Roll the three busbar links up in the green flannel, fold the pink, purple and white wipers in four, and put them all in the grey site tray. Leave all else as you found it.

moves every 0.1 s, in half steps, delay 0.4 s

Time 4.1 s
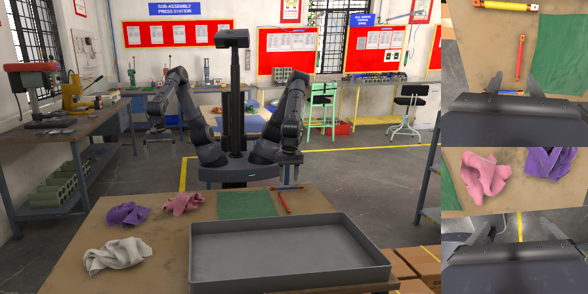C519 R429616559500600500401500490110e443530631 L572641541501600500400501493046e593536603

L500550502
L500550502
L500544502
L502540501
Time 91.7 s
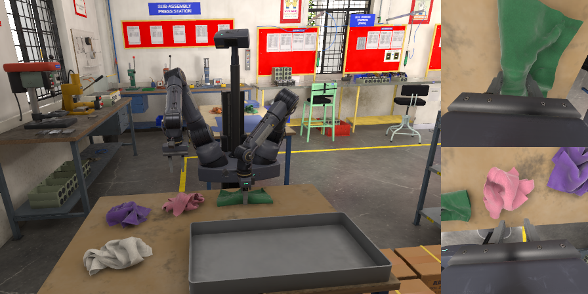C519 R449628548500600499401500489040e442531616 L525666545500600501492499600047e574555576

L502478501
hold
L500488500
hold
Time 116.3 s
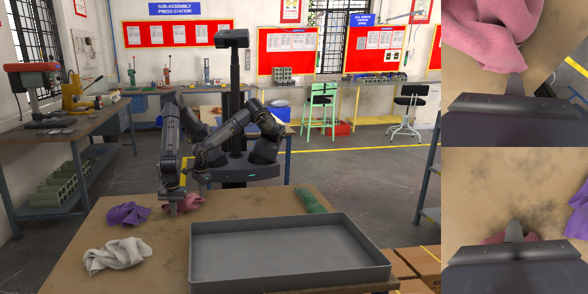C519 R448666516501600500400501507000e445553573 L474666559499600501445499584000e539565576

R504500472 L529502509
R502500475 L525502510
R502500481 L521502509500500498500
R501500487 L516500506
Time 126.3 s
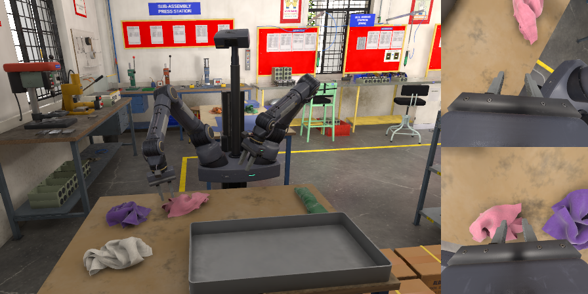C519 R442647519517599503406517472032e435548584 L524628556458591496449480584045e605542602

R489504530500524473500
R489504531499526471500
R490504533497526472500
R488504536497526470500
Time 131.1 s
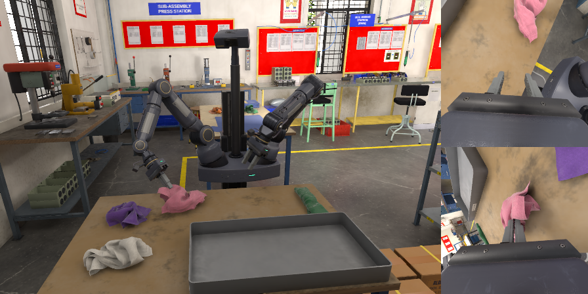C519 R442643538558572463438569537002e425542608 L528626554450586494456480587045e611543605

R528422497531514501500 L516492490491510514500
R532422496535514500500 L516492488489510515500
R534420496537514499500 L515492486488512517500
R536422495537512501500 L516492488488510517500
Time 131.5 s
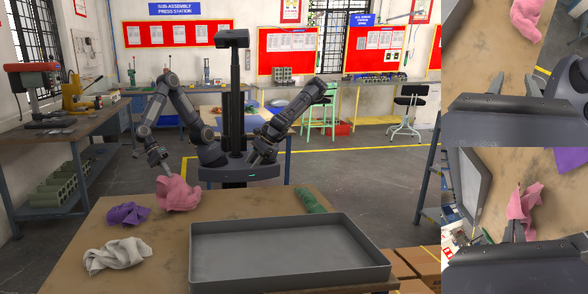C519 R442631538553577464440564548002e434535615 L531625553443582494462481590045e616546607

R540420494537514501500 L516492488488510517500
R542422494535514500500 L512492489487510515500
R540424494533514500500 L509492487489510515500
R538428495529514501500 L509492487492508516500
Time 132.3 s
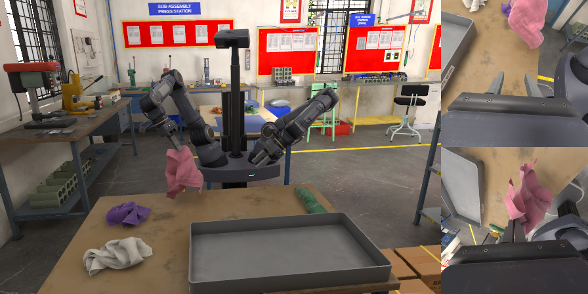C519 R457597535548588497452529583003e438533614 L537622547424565492480489597045e631560607

R535436500508518508500 L502494491493502514500
R535436500508518508500 L502494491493502514500
R537434501508520508500 L502494491493502514500
R539436501508520508500 L500494492495502512500
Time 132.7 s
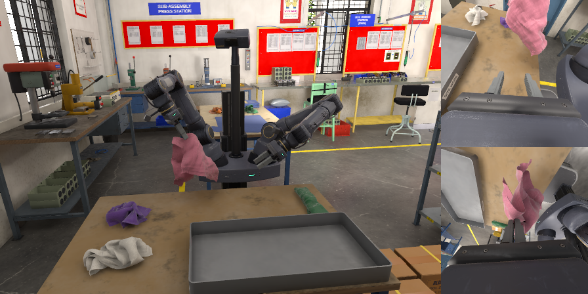C519 R463586535546589504460517590003e439534610 L538621545418557491484493598045e636567606

R535442502506520509500 L500494492495502512500
R533446502506518509500 L501494494495502512500
R527454502504516507500 L501494494496502509500
R525460502504512507500 L499494496496502507500
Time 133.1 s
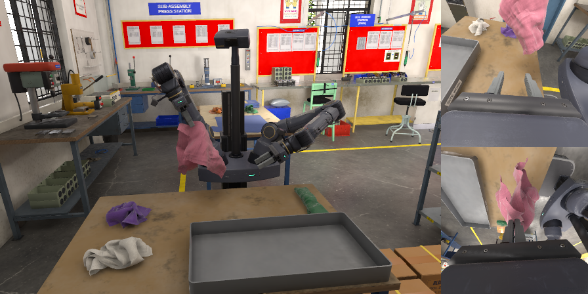C519 R472571534541591505472508596003e442533608 L538619542413548490487496599045e640575606

R517472502503510505500 L500496498498502507500
R511482502 L500498500
L500498500499500502500
R501496504500502500500
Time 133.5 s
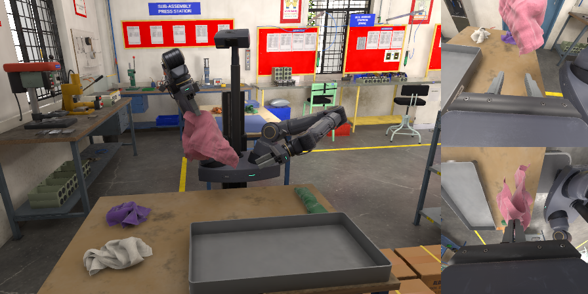C519 R479560534536593504484502599003e445533604 L538619540409540490488499599045e642581604

hold
hold
hold
hold
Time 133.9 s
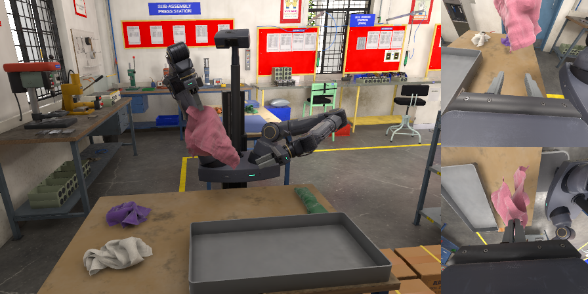C519 R481556534534594503489500599002e447534601 L539618540408537490489499599045e643584604

L499500502
R497500503 L497500503
hold
hold
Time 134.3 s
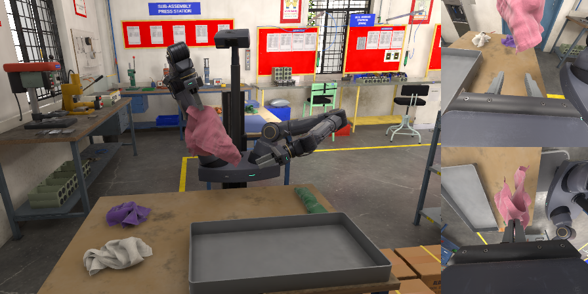C519 R481556534534594503490500599002e447533602 L538618540408537490489500599045e643584604

hold
hold
hold
hold
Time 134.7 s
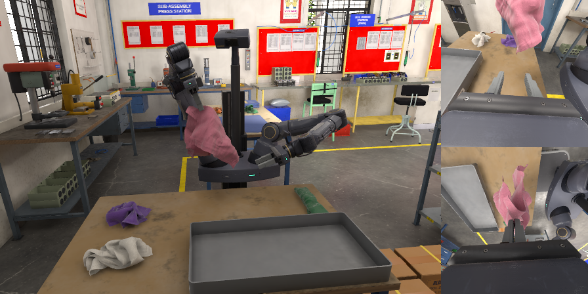C519 R481556534534594503490500599002e447533602 L538618540408537490489500599045e643584604

hold
hold
hold
hold
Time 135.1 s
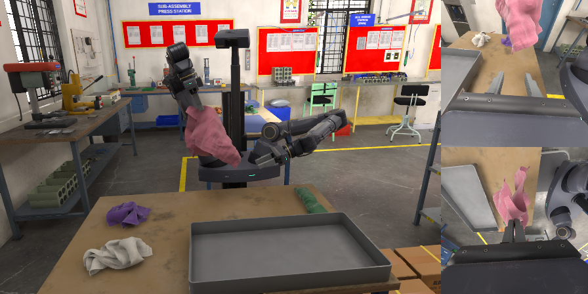C519 R481556534534594503490500599002e447533602 L538618540408537490489500599045e643584604

hold
hold
hold
hold
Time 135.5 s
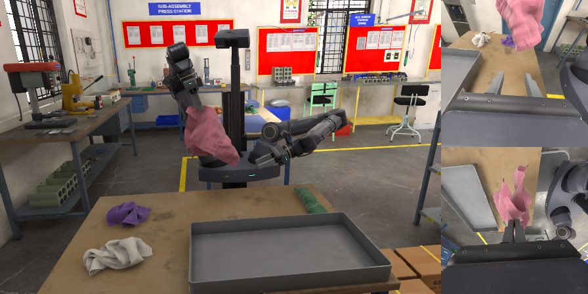C519 R481556534534594503490500599002e447533602 L538618540408537490489500599045e643584604

hold
hold
hold
hold
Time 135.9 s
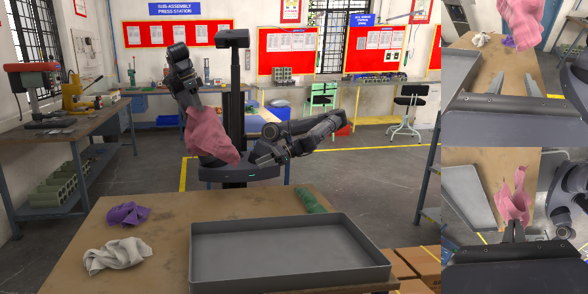C519 R481556534534594503490500599002e447533602 L538618540408537490489500599045e643584604

hold
hold
hold
hold
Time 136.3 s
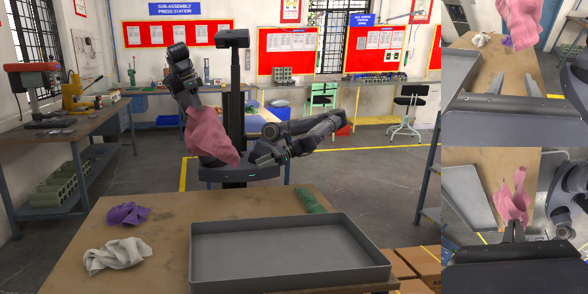C519 R481556534534594503490500599002e447533602 L538618540408537490489500599045e643584604

hold
hold
hold
hold
hold
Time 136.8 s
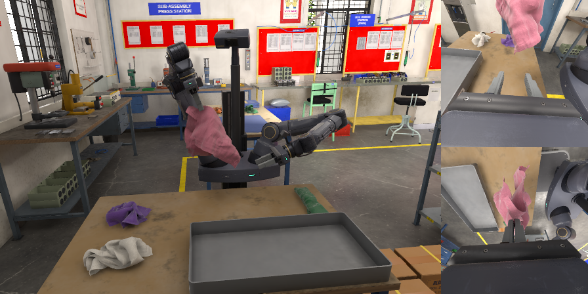C519 R481556534534594503490500599002e447533602 L538618540408537490489500599045e643584604

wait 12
R499498502500500498500 L499498502500500502500
R496496501501500496500 L498496500499500506500
R494492501502500493500 L498494500499500513500
R492490502502500489500 L496492499498500519500
R490490502501500485500 L496490499495500524500
R488488501500500484500 L495490497496500528500
R485486499502500483500 L493488498495500532500
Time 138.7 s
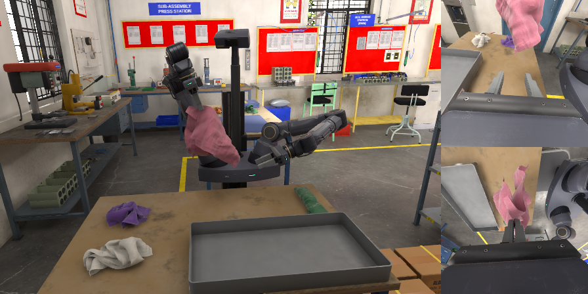C519 R481555534535594503489500599002e447534602 L538618540407535490489500599045e644585604

R485486499504502481500 L493488498496500534500
R486488501504502481500 L493488498496500534500
R486486503502500481500 L494488499496500534500
R488486503502500481500 L494488499497500532500
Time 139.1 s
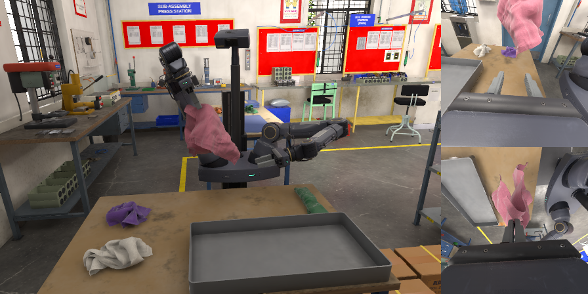C519 R479554534542591504489500599002e445534602 L537617539403523489489500599045e646598603

R488486501502500481500 L495490497497500530500
R488488501503500485500 L493490498496500526500
R490490500501500487500 L496492499497500523495
R494492501500500492500 L496492501498500517500
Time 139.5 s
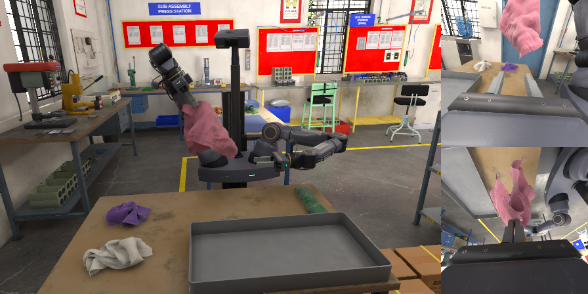C519 R476551533555583506490500599002e443535601 L536614538401496489489500599045e647617603

R497496503501500494500 L498496500498500511500
hold
hold
R499498502
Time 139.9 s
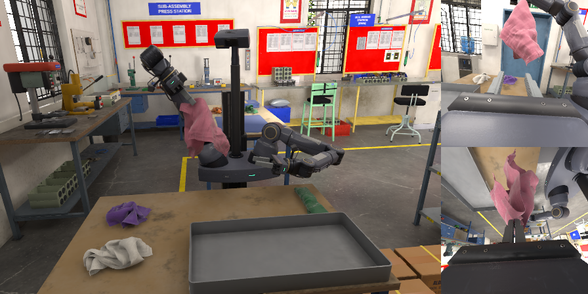C519 R474549533564576507489500599002e441536601 L535612537403477489489500599045e643633602

hold
hold
hold
hold
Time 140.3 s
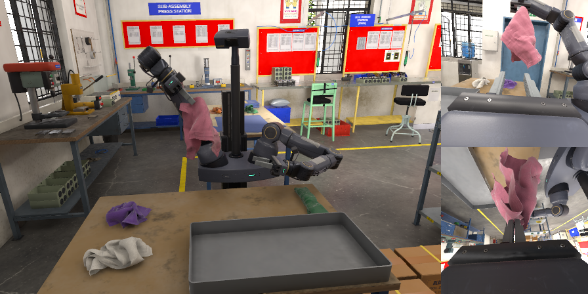C519 R474548533566575507489500599002e441536601 L535612537404472490489500599040e642636602

hold
hold
hold
hold
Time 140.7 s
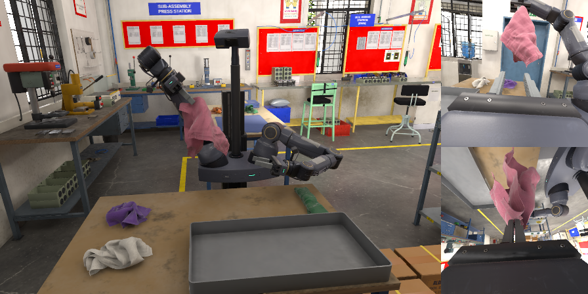C519 R473548533566575507489500599002e441536601 L535612537404472490489500599040e642636602

hold
hold
hold
hold
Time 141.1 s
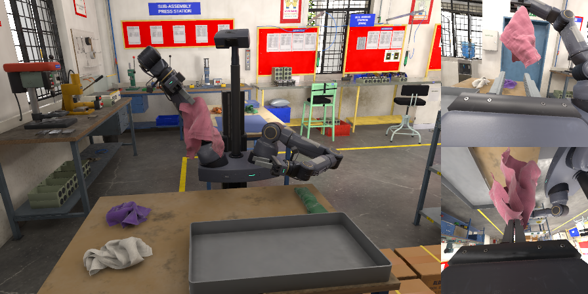C519 R474548533566575507489500599002e441536601 L535612537404472490489500599040e642636602

hold
hold
hold
hold
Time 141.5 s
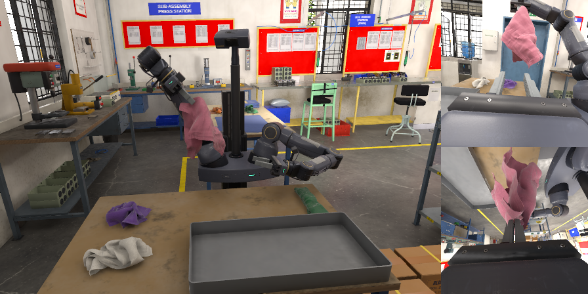C519 R474548533566575507489500599002e441536601 L535612537404472490489500599040e642636602

hold
hold
hold
hold
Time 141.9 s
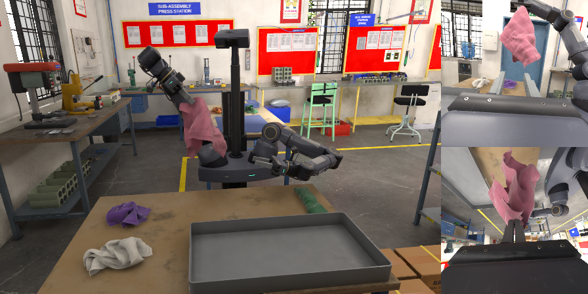C519 R474548533566575507489500599002e441536601 L535612537404472490489500599040e642636602

hold
hold
hold
hold
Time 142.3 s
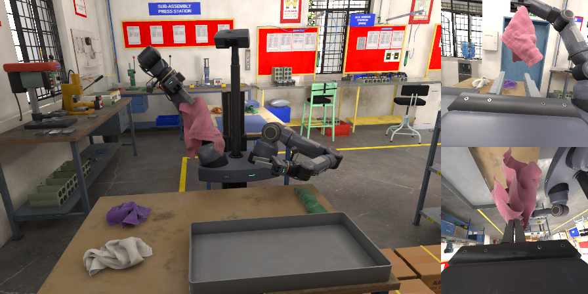C519 R474548533566575507489500599002e441536601 L535612537404472490489500599040e642636602

hold
hold
hold
hold
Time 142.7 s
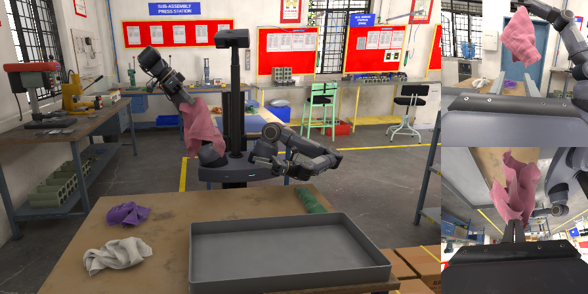C519 R474548533566575507489500599002e441536601 L535612537404472490489500599040e642636602

hold
hold
hold
hold
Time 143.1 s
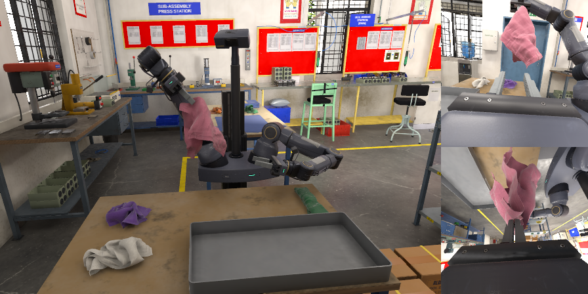C519 R474548533566575507489500599002e441536601 L535612537404472490489500599040e642636602

hold
hold
hold
hold
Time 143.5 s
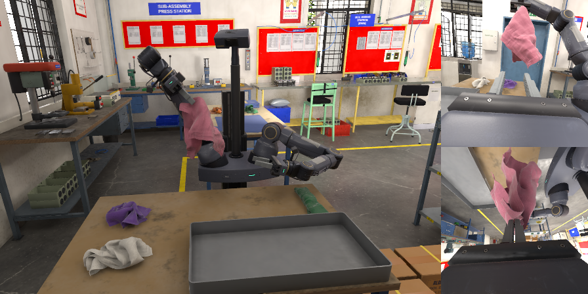C519 R474548533566575507489500599002e441536601 L535612537404472490489500599040e642636602

hold
hold
hold
hold
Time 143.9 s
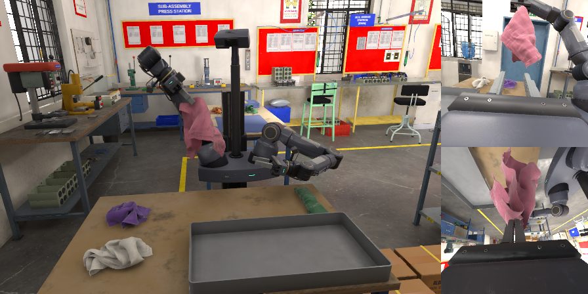C519 R474548533566575507489500599002e441536601 L535612537404472490489500599040e642636602

L490498509500494500500
L480498517500488502500
L466500531499480502500
L456502538499472502500
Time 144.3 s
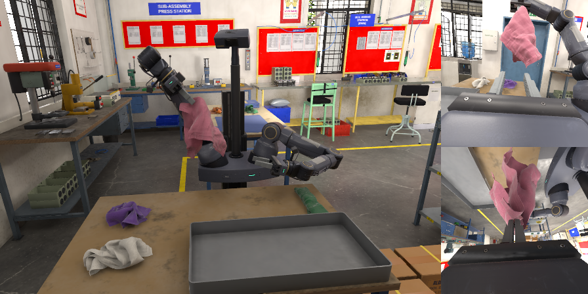C519 R474548533566575507489500599002e441536601 L535612537404472490489500599040e642636602

L444502542499468502500
L440502541499466502500
L438502540499468502500
L442500531500474502500
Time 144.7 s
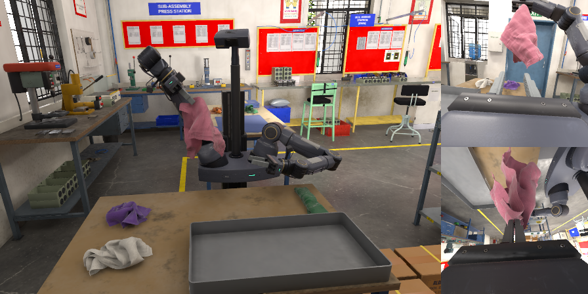C519 R474548533566575507489500599002e441536601 L530612541406471480479500598040e642640604

L448498517500484502500
L452496505500492500500
L455492492
L455488484
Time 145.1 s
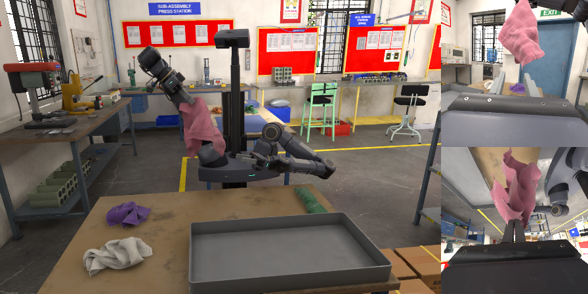C519 R473548533566575507489500599002e441536600 L519613548413469461459500591040e636653607

L457484477
L500500500
hold
hold
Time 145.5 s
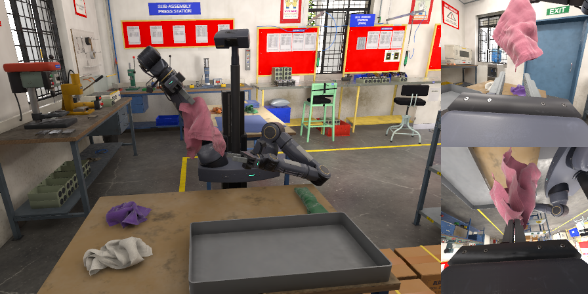C519 R473548533566575507489500599002e441536600 L509612550416469455453500588040e627659599

hold
hold
hold
hold
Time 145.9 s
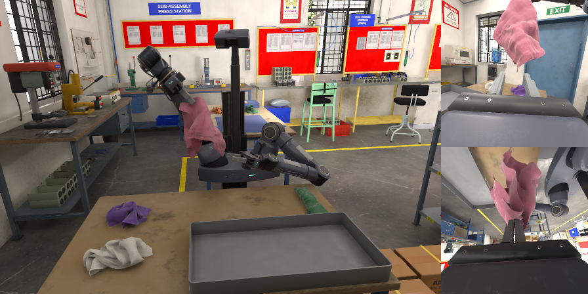C519 R474548533566575507489500599002e441536600 L508612549416469455453500588040e626658598

hold
hold
hold
hold
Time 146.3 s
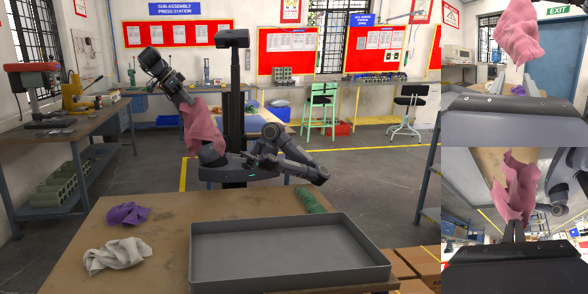C519 R474548533566575507489500599002e441536600 L508612549416469455453500588040e626658598

Le507486494
Le514474488
Le515468486
Le515468486
Le515464486
Le517458484
Le518448479
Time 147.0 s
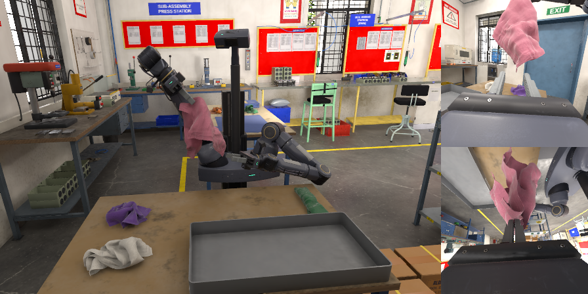C519 R473548533566575507489500599002e441536600 L508612549416469455453500588040e627656597

Le517440477
Le514426472
Le513410468
Le506396464
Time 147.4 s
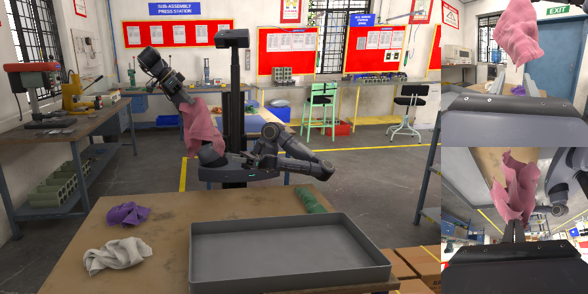C519 R473548533566575507489500599002e441536600 L508612549416469455453500588040e630648594

Le499384463
Le487382464
L500500502e473374463
Le461374466
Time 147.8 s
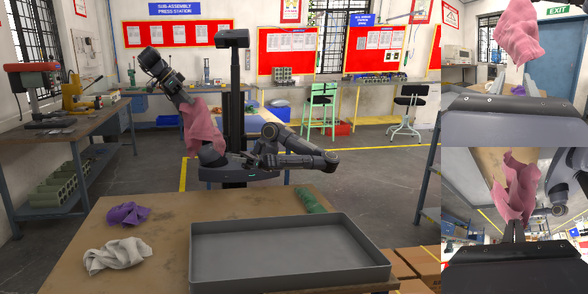C519 R473548533566575507489500599002e441536600 L508612549416469455453500588040e634633588

Le466410477
hold
L500498502
hold
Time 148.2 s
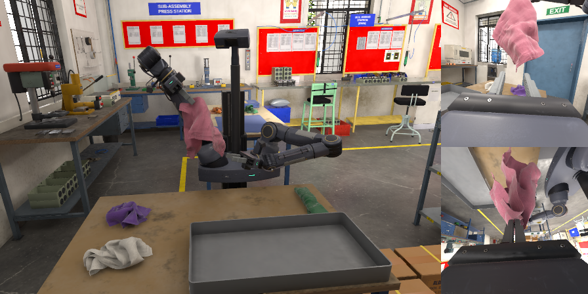C519 R473548533566575507489500599002e441536601 L508612549416469455453500588040e632609581

hold
hold
hold
L489496498
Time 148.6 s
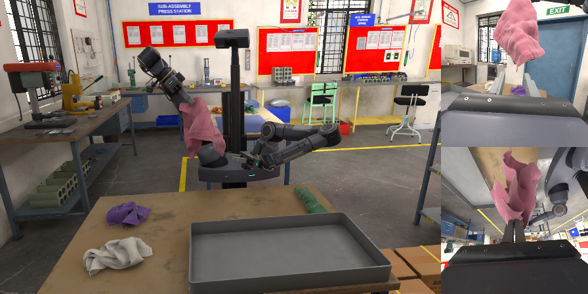C519 R473548533566575507489500599002e441536601 L508612549416469455453500588040e628597578

L478492493
L464486488
L457482486
L462484487
L471488491
L485494497
